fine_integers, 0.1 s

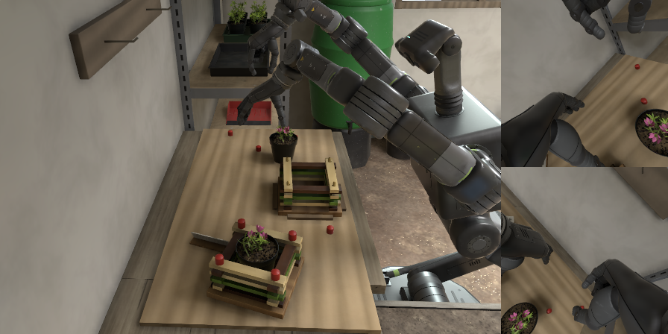R 574 -214 301, 0 0 -100, 97 23 0, 21, tips 15 22 124, 15 72 126, 6 43 74, -10 40 66, -21 39 60. L 571 -78 199, 0 1 -100, -97 26 0, 96, tips 16 12 123, 21 -104 125, 4 -106 126, -13 -107 122, -28 -105 102. Base. Camera 564 981 709, 4 -85 -53, -100 -3 -2
57416,-21450,30074,-19414,-24645,5,2053,1514,2205,12409,1504,7200,12568,627,4317,7354,-1013,3984,6600,-2147,3864,5994,57069,-7779,19882,-19096,24891,85,9600,1550,1216,12300,2122,-10447,12466,373,-10648,12568,-1267,-10687,12192,-2805,-10454,10211,0,0,0

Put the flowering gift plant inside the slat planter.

58672,-23287,31263,-19181,-24809,21,2025,1503,2161,12407,1535,7191,12573,620,4332,7381,-1019,4032,6610,-2099,3913,5964,54154,-12127,18284,-19091,24921,73,9590,1543,1188,12346,2051,-10531,12447,367,-10668,12565,-1236,-10644,12189,-2787,-10441,10242,1,-6,1
